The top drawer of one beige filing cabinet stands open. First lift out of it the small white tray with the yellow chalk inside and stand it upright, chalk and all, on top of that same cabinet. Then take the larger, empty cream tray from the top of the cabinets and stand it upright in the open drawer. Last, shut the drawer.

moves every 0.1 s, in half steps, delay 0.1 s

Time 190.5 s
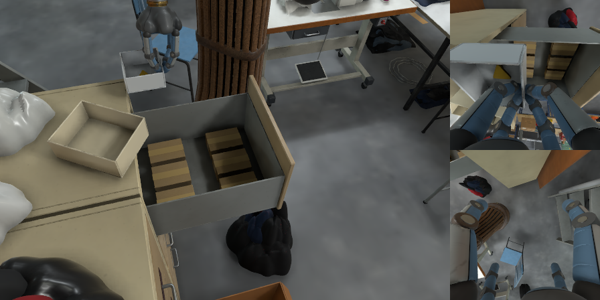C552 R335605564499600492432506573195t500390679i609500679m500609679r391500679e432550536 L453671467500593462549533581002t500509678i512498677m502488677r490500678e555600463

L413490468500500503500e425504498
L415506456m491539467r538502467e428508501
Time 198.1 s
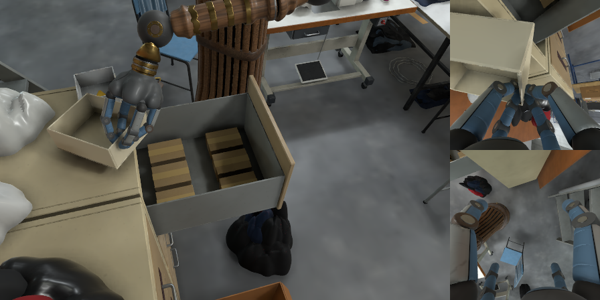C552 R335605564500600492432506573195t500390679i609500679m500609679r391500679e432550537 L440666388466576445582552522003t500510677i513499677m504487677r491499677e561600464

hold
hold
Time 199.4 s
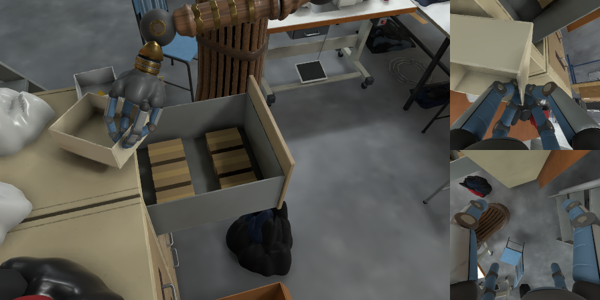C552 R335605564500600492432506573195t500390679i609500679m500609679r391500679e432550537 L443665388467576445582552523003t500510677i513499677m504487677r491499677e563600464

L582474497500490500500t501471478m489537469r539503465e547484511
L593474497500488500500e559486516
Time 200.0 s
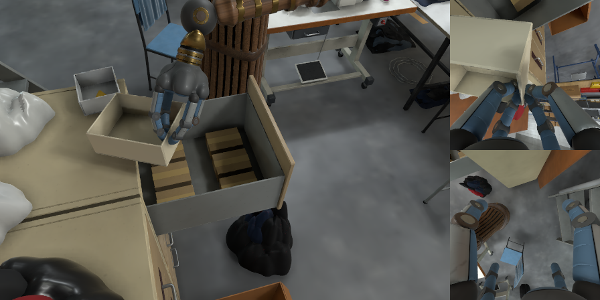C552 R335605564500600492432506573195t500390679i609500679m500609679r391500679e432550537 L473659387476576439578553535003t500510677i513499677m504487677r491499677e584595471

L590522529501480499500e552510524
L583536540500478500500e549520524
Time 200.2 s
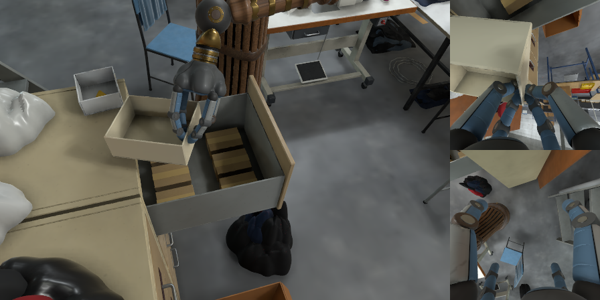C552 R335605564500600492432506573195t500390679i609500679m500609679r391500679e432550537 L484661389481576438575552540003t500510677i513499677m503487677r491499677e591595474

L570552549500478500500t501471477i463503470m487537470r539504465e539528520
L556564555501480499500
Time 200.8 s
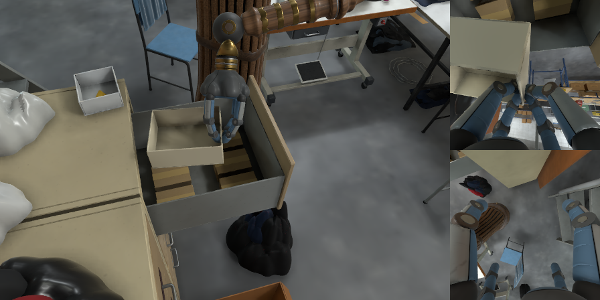C552 R335605564500600492432506573195t500390679i609500679m500609679r391500679e432551537 L502683406496576435564552556003t500510677i513499677m503487677r491500677e603607480

L512584560501482499500t501471477i464503471
L511586559500484500500t501470477e483568501
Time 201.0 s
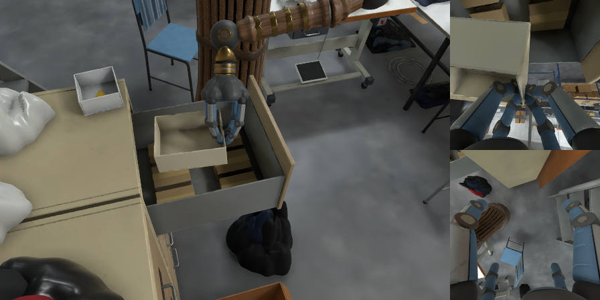C552 R335605564500600492432506573195t500390679i609500679m500609679r391500679e432550537 L504692412501576435560551561003t500510677i513499677m503487677r491500677e602613480

L510586556500484500500t501470477m486536470e485564502
L510588553500486500500t501470477e482568505
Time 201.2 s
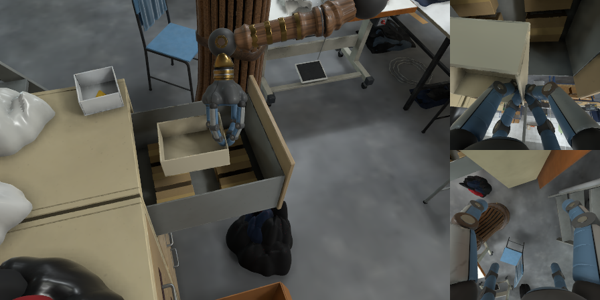C552 R335605564500600492432506573195t500390679i609500679m500609679r391500679e432550537 L505702418505576435556552565003t500510677i513499677m503487677r491500677e601620481

L509588549500490500500t501470477m485536470e485566508
L509588544500494500500t501470477m485536471e485562510
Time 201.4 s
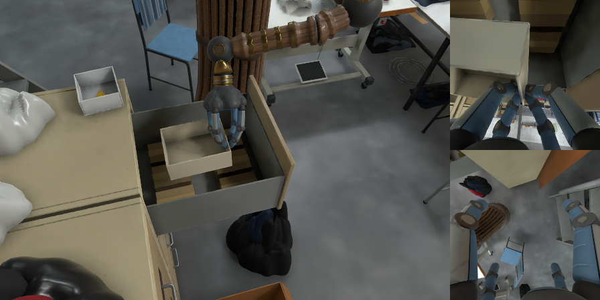C552 R335605564499600492432506573195t500390679i609500679m500609679r391500679e432550537 L507712423509576435553552567003t500510677i513499677m503487677r491500677e600627482

L508588538t501470477i464503472e488558513
L505582532501500501500t501470477e492550514
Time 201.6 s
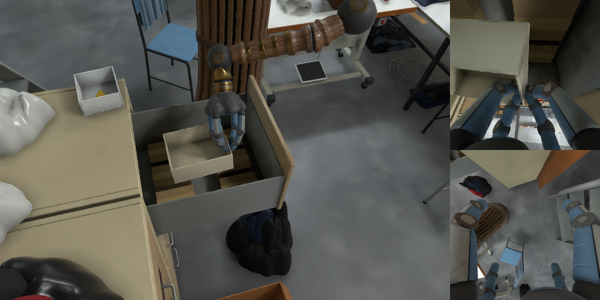C552 R335605564500600492432506573195t500390679i609500679m500609679r391500679e432551537 L508720426510575435552551568003t500510677i513499677m503487677r491500677e599634483

L505572527t501470477m484536471e491544513
L504562520t501470477i465504472e490536510
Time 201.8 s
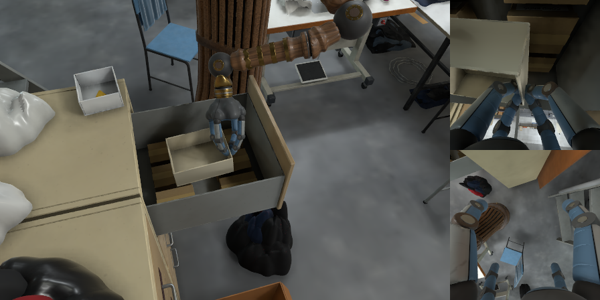C552 R335605564500600492432506573195t500390679i609500679m500609679r391500679e432551537 L508732430510576435552551568003t500510677i513499677m503487677r491500677e598640485

L500552514t501470477
L500542508t501470477m484535471
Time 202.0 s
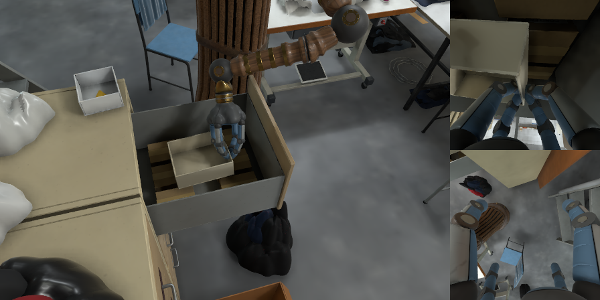C552 R335605564499600492432506573195t500390679i609500679m500609679r391500679e432551537 L509739432510576436552551568003t500510677i513499677m502487677r491500678e598644486

L500532506t501470476
L500522506t501470476
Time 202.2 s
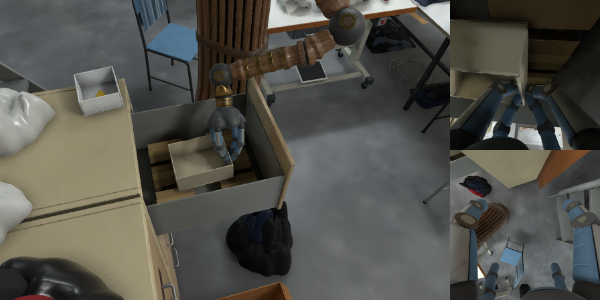C552 R335605564500600492432506573195t500390679i609500679m500609679r391500679e432551537 L509744432510576436552551568003t500510677i512498677m502487677r491500678e597647487

L499510504t501470476i465504473
Lt501470476i466505473
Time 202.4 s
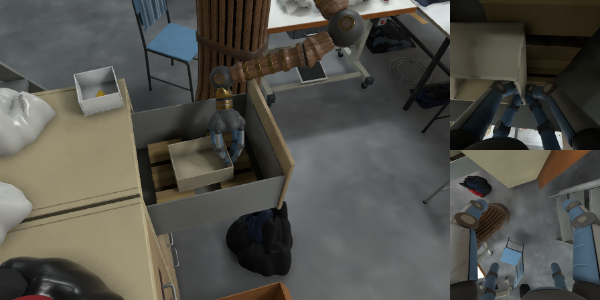C552 R335605564500600492432506573195t500390679i609500679m500609679r391500679e432551537 L509746432510576436552551568003t500510677i512498676m501487677r490500678e596649488

L499498504t501470477
Lt501470477i466505474m484535472
L500498503t501470477
Lt501484490i482503489m493520487r522502485
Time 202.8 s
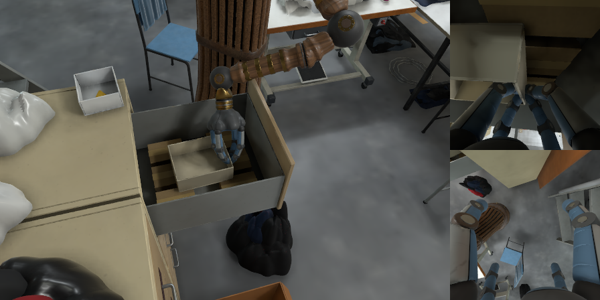C552 R335605564500600492432506573195t500390679i609500679m500609679r391500679e432551537 L509746432510576436552551569003t500510677i512498676m501487677r490500678e596649488

L500496503t500500499i499500500m500501500r501500500
L500494503t500501500i501500500m500499500r499500500
L500492503t500501499i501500499m499499499r499500499
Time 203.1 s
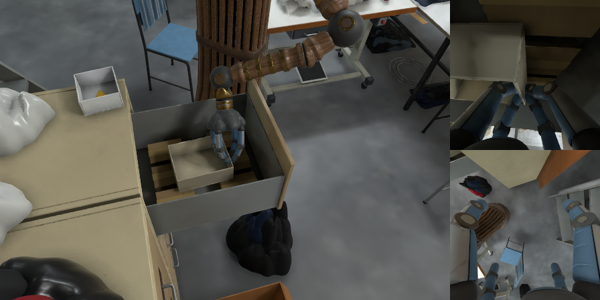C552 R335605564500600492432506573195t500390679i609500679m500609679r391500679e432551537 L509746433510576436552551569006t500512678i514498677m502486678r489500679e596649488

L499482504499500499500t500501499i501500499m499499499r499500499
L499466507t500501499i501500499m499498499r498500499e498484490
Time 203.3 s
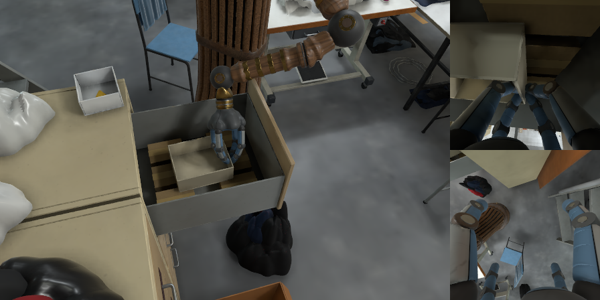C552 R335605564500600492432506573195t500390679i609500679m500609679r391500679e432551537 L509745433510576436552551569009t500513678i515498677m503485677r488500678e597649488

L497448509t500510500i509501500m498490500r489500500e502474489
L498430511t500516501i516502501m497484501r486500501e508466488
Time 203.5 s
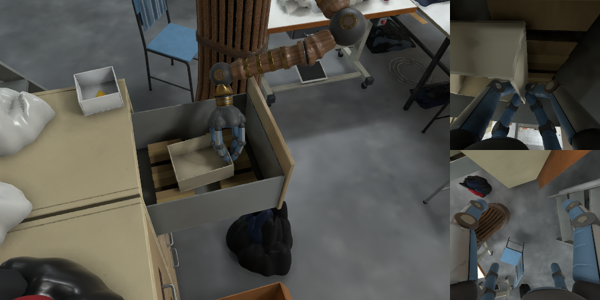C552 R335605564500600492432506573195t500390679i609500679m500609679r391500679e432551537 L509741433510576436552551568012t500514677i516498677m502483677r487500678e597647487

L499420513500502500500t500517501i513502502m498486502e514460491
L505416510499506499500t500507501i506501502m499495502r493500501e518452492
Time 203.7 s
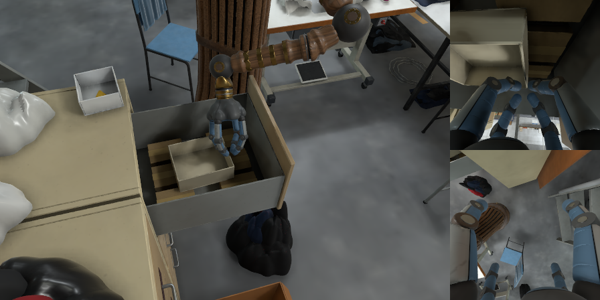C552 R335605564500600492432506573195t500390679i609500679m500609679r391500679e432551537 L509733434510576436552551568032t500525678i526499677m500474677r478500678e599643486

L513414507499510499500t500500501i500501501m500501501r497500500e528440496
L520408505497514500500e541426503
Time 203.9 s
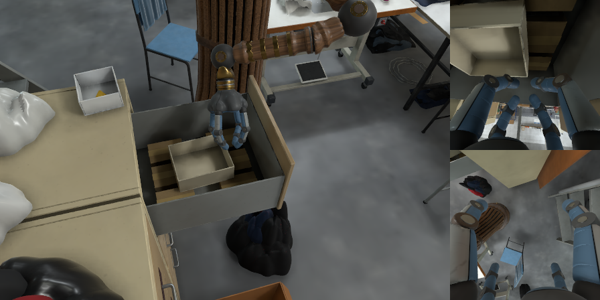C552 R335605564500600492432506573195t500390679i609500679m500609679r391500679e432550537 L509723435508576435555551566041t500530679i529500679m500470679r474500679e601638486

L530404503496516499500t500498500
L538402500497518497500
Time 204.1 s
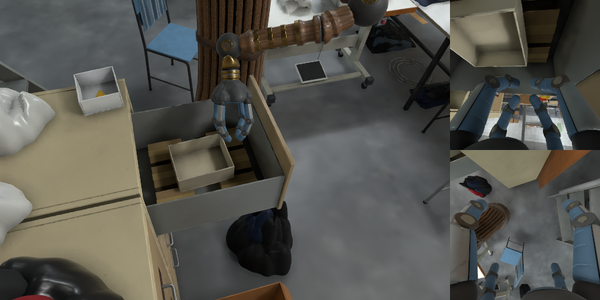C552 R335605564500600492432506573195t500390679i609500679m500609679r391500679e432551537 L511716435505575434557552564038t500529679i528500679m500471679r473500678e606630486

L544406500497522497500e563404535
L547408497496522499500e565398544
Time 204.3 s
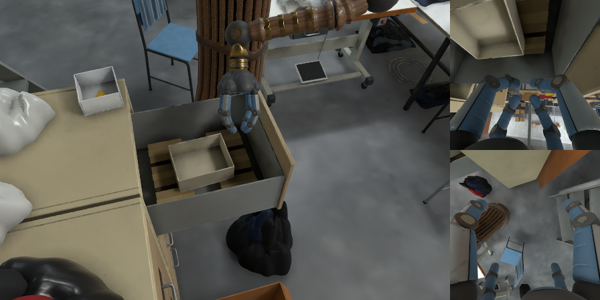C552 R335605564500600492432506573195t500390679i609500679m500609679r391500679e432551537 L516702434500574433563552557036t500528679i528500679m500472679r473500678e613620489

Re499504499 L552412494496522499500e566398559
L556414492499524499500e563394570
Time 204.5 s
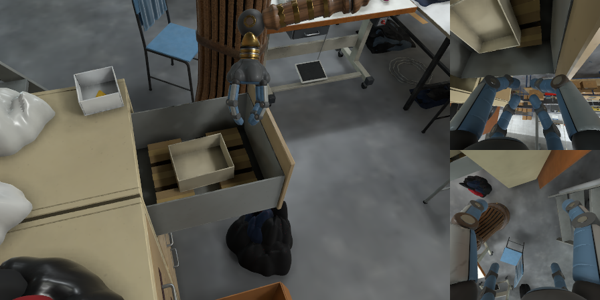C552 R335605564500600492432506573195t500390679i609500679m500609679r391500679e432550537 L522692434495573432568552551036t500528679i528500679m500472679r473500678e621609494

L559416492497526497500e559394580
L561418491496526499500e554394589
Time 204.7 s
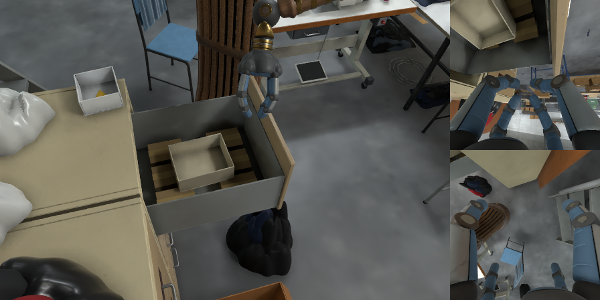C552 R335605564500600492432506573195t500390679i609500679m500609679r391500679e432550537 L527686433491573432572552546036t500528679i528500679m500472679r473500678e628597502

L565428489497524500500e541402591
L570444489497522500500e528412587
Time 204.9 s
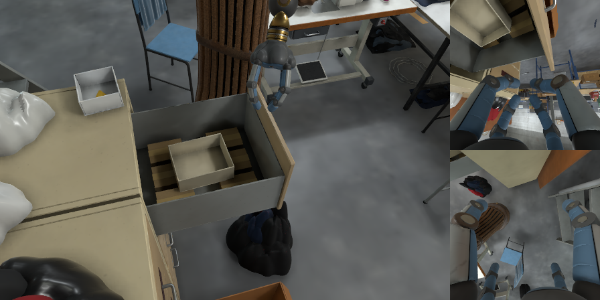C552 R335605564500600492432506573195t500390679i609500679m500609679r391500679e431550537 L535675431483572432578552536036t500528679i528500679m500472679r473500678e634585512

L570470489496520499500
L568498489496518499500
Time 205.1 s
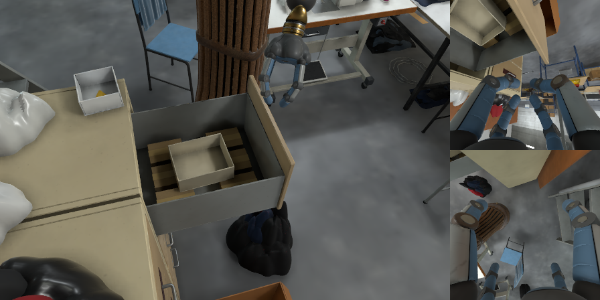C552 R335605565500600492432506573195t500390679i609500679m500609679r391500679e431551537 L543669430478571433580552529036t500528679i528500679m500472679r473500678e638575523

L563530488497516500500
L558558488499516499500
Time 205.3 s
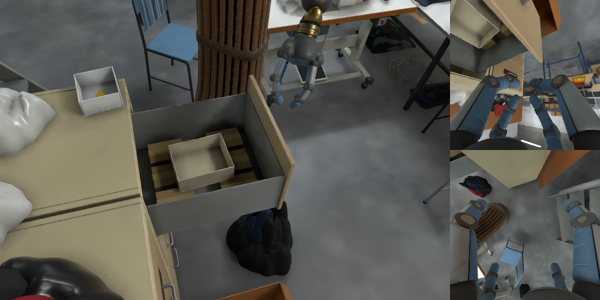C552 R335605565500600492432506573195t500390679i609500679m500609679r391500679e431551537 L550671429474570434582552523036t500528679i528500679m500472679r473500678e640571530

L549578491499518499500
L542588496497516500500
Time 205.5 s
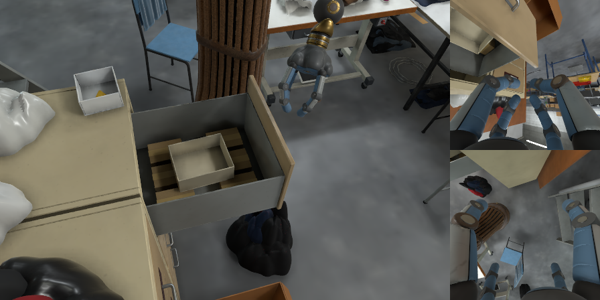C552 R335605564500600492432506573195t500390679i609500679m500609679r391500679e431551537 L556678427470570436584552517036t500528679i528500679m500472679r473500678e642573533

L534592499497514500500
L527592500499510499500
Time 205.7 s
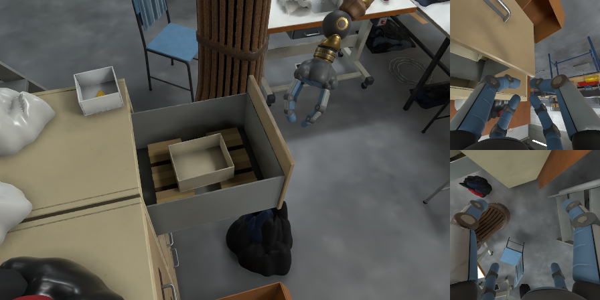C552 R335605564500600492432506573195t500390679i609500679m500609679r391500679e431551537 L560689426466570437585552511036t500528679i528500679m500472679r473500678e644580534

L521588501499506499500
L516580501
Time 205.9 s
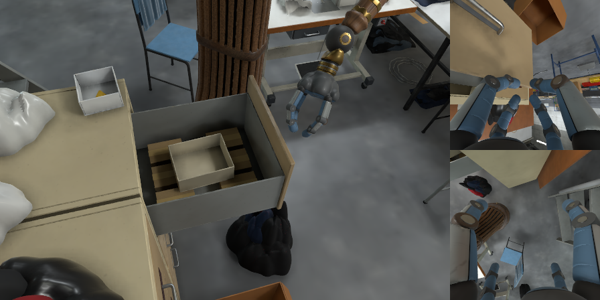C552 R335605564499600492432506573195t500390679i609500679m500609679r391500679e431551537 L563699426464569438585552508036t500528679i528500679m500472679r473500678e646589534

L513568501
L511556502
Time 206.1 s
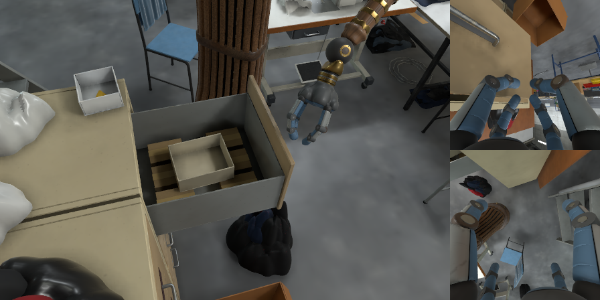C552 R335605564500600492432506573195t500390679i609500679m500609679r391500679e431551537 L564706425463569438585552507036t500528679i528500679m500472679r473500678e647597534

L507542504
L503526503
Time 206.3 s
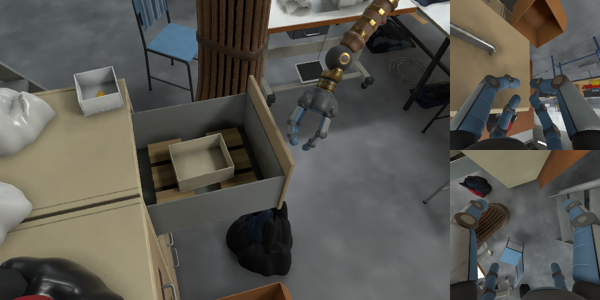C552 R335605564500600492432506573195t500390679i609500679m500609679r391500679e431551537 L566713425463569438585552507036t500528679i528500679m500472679r473500678e647604534

L503514503
hold
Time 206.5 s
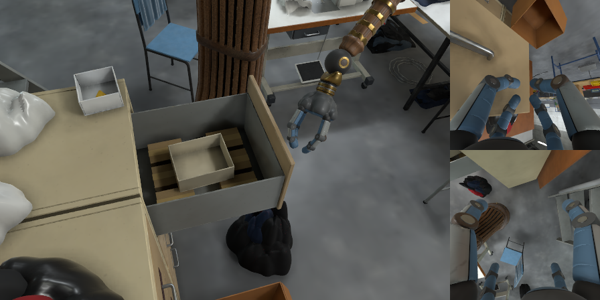C552 R335605564500600492432506573195t500390679i609500679m500609679r391500679e431551537 L566717425463569438585552507036t500528679i528500679m500472679r473500678e647607534

hold
hold
hold
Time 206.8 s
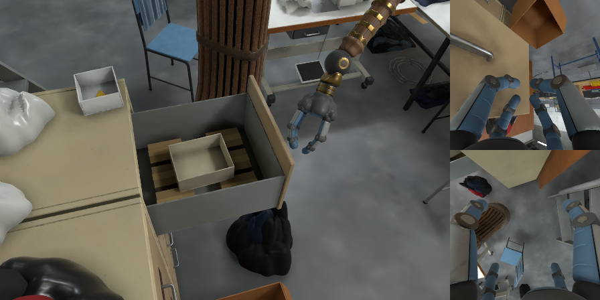C552 R335605564500600492432506573195t500390679i609500679m500609679r391500679e431551537 L566717425463569438585552507036t500528679i528500679m500472679r473500678e647608534

hold
L499498501
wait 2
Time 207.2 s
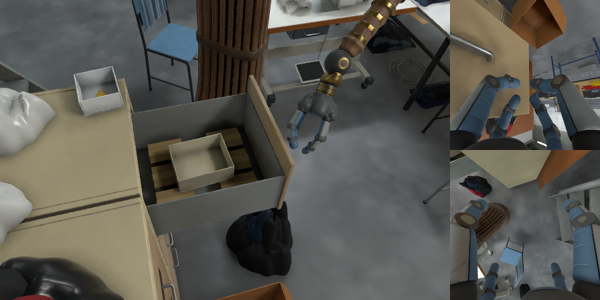C552 R335605564499600492432506573195t500390679i609500679m500609679r391500679e431551537 L566717425463569438585551507036t500528679i528500679m500472679r473500678e647608534

hold
L486496500500500497500
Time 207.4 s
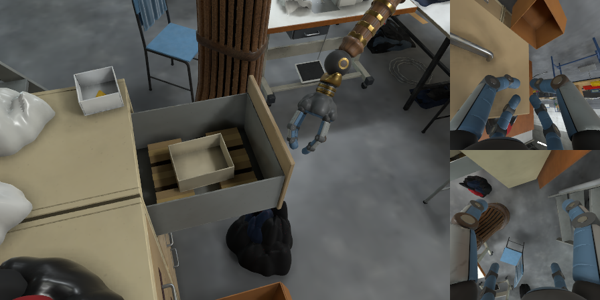C552 R335605564499600492432506573195t500390679i609500679m500609679r391500679e431551537 L566717425463569438585552507036t500528679i528500679m500472679r473500678e647608534

L476496497500502497500
L467498494
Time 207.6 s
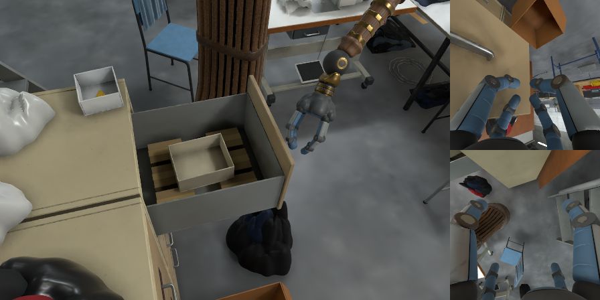C552 R335605565499600492432506573195t500390679i609500679m500609679r391500679e431551537 L564717424464570438586551507036t500528679i528500679m500472679r473500678e647608533

L460498493500504500500
L449498490500506500500e477498451
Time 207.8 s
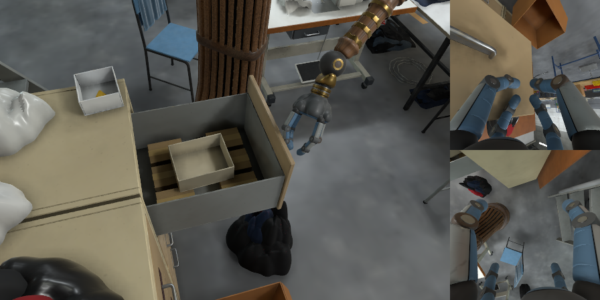C552 R335605564499600492432506573195t500390679i609500679m500609679r391500679e431551537 L562717424464570438586550506036t500528679i528500679m500472679r473500678e646608531

L434498485500508500500m501495502e473504444
L417498480500510500500m502493503e464508433
